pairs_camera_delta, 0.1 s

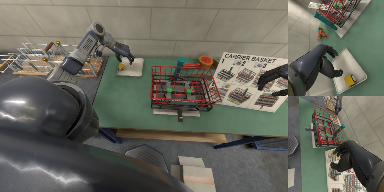R 479 -22 412, 0 53 85, -74 -57 36, 30, tips 15 24 124, 21 70 125, 4 69 125, -13 70 122, -27 72 109. L -123 -233 726, 5 30 95, -99 -14 9, 55, tips 15 -12 124, 24 -81 126, 6 -82 125, -10 -40 66, -21 -39 60. Base. Head 28 58. Camera 618, 0 -53 -85

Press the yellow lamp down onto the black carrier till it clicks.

R: position x=+0 y=+0 z=+0 grip=-1 thumb thumb_x=+0 thumb_y=+0 thumb_z=+0 index index_x=+0 index_y=-1 index_z=+0 middle middle_x=+0 middle_y=+0 middle_z=+0 ring ring_x=+0 ring_y=+0 ring_z=+0 little little_x=+0 little_y=+1 little_z=+0 | L: position x=-31 y=-4 z=+39 rotation rx=+1.4 ry=-1.1 rz=-1.7 grip=+1 thumb thumb_x=+1 thumb_y=+0 thumb_z=+0 index index_x=+0 index_y=+0 index_z=+0 middle middle_x=+0 middle_y=+0 middle_z=+0 ring ring_x=+0 ring_y=+0 ring_z=+0 little little_x=+0 little_y=+0 little_z=+0 | base forward=+0 left=+0 turn_left=+0.0
